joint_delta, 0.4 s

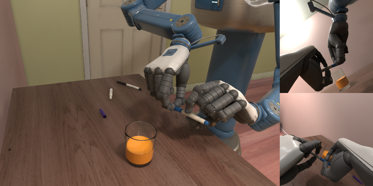R joints 61 -5 -90 85 13 -63 88, 649 396 101, 13 34 -93, 92 30 24, 0, tips 27 53 155, 26 77 157, 9 64 88, -14 61 79, -31 60 72. L joints -18 13 21 105 -38 28 62, 645 451 112, 93 -14 -34, -34 2 -94, 4, tips 27 -47 155, 26 -81 157, 9 -63 90, -14 -61 80, -31 -59 73. Torso joints 379. Camera 983 772 394, -46 -77 -44, -87 49 6

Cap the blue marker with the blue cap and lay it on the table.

R500500500500499500501500t502518492i505478484m500500499r500500500l501500500 L505501499494500500499503t498501500i500497500m500502514r500503507l501503507
